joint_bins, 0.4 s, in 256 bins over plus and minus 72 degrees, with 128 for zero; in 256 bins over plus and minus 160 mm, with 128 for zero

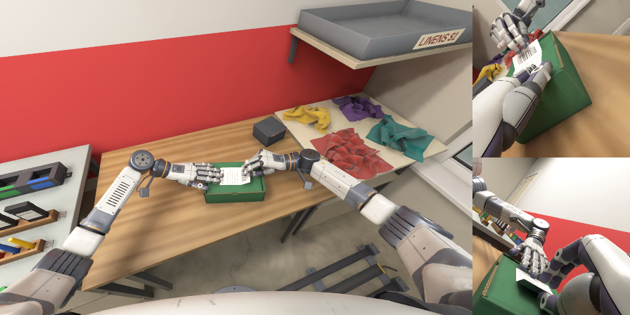R joints 35 37 -52 75 -35 63 78, 509 -66 835, 0 79 -61, 1 61 79, 9, tips 15 35 124, 24 58 124, 6 59 125, -10 43 56, -22 42 51. L joints 23 30 -26 86 87 -76 -72, 498 126 767, 1 -31 -95, -4 95 -31, 31, tips 56 -104 75, 27 -145 96, 5 -155 100, -18 -146 96, -40 -123 85. Torso joints 672. Base. Camera 126 -4 1379, 65 -3 -76, -5 -100 0

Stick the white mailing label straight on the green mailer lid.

128 128 128 128 128 128 128 85 128 122 128 128 128 128 128 128 128 128 126 134 128 126 134 128 128 128 128 128 128 128 76 128 128 128 127 128 131 128 130 128 128 129 128 128 128 128 128 128 128 128
